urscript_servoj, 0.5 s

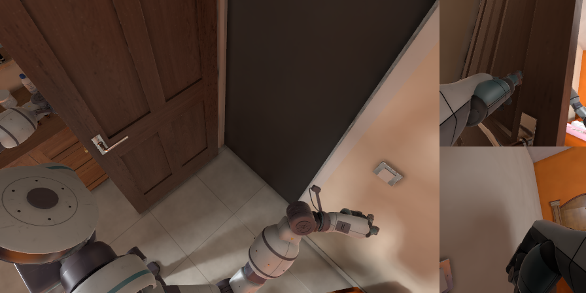R joints 45 22 5 110 -30 -74 77, 788 -544 1214, 78 -28 -56, 2 -88 47, 0, tips 30 54 100, 26 60 154, 8 55 93. L joints -42 51 52 101 -22 77 126, 304 555 1063, 7 -88 -48, -81 23 -54, 0, tips 83 -118 99, 33 -100 129, 7 -105 138. Torso joints 521. Camera 229 -407 2215, 33 36 -87, 73 -68 0
servoj([0.7918, 0.3820, 0.0942, 1.9144, -0.5299, -1.2996, 1.3484]) # right
rq_move(255) # right
set_thumb([0.030, 0.054, 0.100]) # right
set_index([0.026, 0.060, 0.154]) # right
set_middle([0.008, 0.055, 0.093]) # right
servoj([-0.7385, 0.8920, 0.9134, 1.7562, -0.3919, 1.3506, 2.1966]) # left
rq_move(255) # left
set_thumb([0.083, -0.118, 0.099]) # left
set_index([0.033, -0.100, 0.129]) # left
set_middle([0.007, -0.105, 0.138]) # left
set_torso([0.521])

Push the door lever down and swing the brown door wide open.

servoj([0.7927, 0.3811, 0.0928, 1.9135, -0.5315, -1.3003, 1.3482]) # right
set_thumb([0.030, 0.055, 0.099]) # right
servoj([-0.7928, 0.8197, 1.0456, 1.7595, -0.3650, 1.3491, 2.2492]) # left
set_thumb([0.083, -0.117, 0.098]) # left
